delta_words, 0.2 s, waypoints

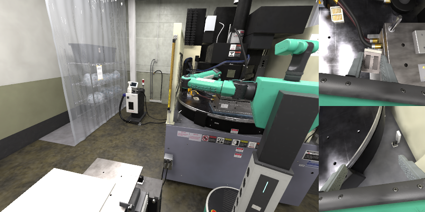R 1245 435 1112, 18 69 70, 94 8 -32, 110. L 612 292 1446, 24 80 56, 92 0 -40, 35. Base. Camera 1544, 2 35 94, 100 -5 0

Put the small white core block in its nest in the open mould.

R right 0 L right 36 up 14 near 38 ccw 3 close 35 B500500500
